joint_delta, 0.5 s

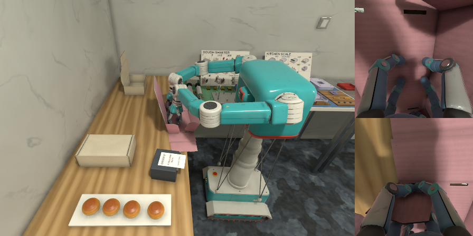R joints 75 33 -63 78 72 -88 -82, 552 -126 27, 11 1 -99, -76 65 -8, 0, tips 0 -7 121, 7 0 122, 0 7 123, -7 0 122. L joints 84 17 -73 69 74 -84 -58, 528 5 20, 14 2 -99, 58 81 10, 46, tips 0 28 123, 29 0 125, 0 -32 125, -27 0 123. Torso joints 369. Base. Camera 500 903 692, 1 -81 -59, -100 -3 3

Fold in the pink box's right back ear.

R467508485535456539534499t500521484i468500470m500465468r533500469 L536602548645557422539505t500504500i502500499m500500499r496500500 T502 B500500500
